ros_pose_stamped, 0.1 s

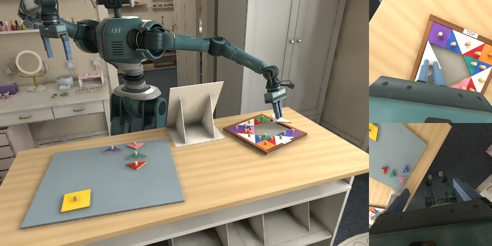R 416 18 405, 0 0 -100, 0 -100 0, 110. L -125 806 72, 11 31 -94, 94 -34 0, 11. Base. Camera 1074 1006 613, -76 -47 -45, -51 86 -4
right_pose: {position: {x: 0.4162, y: 0.0177, z: 0.4046}, orientation: {x: -1.000, y: 0.000, z: 0.000, w: 0.000}}
right_gripper: {position: 0.1100}
left_pose: {position: {x: -0.1252, y: 0.8057, z: 0.0725}, orientation: {x: -0.807, y: -0.566, z: -0.139, w: 0.097}}
left_gripper: {position: 0.0106}
base: {forward: 0.0000, left: 0.0000, turn_left: 0.000}

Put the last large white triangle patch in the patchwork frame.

right_pose: {position: {x: 0.4160, y: 0.0177, z: 0.4045}, orientation: {x: -1.000, y: 0.000, z: 0.000, w: 0.000}}
left_pose: {position: {x: -0.1252, y: 0.8057, z: 0.0705}, orientation: {x: -0.807, y: -0.566, z: -0.138, w: 0.097}}
left_gripper: {position: 0.0000}
base: {forward: -0.0002, left: -0.0002, turn_left: 0.000}
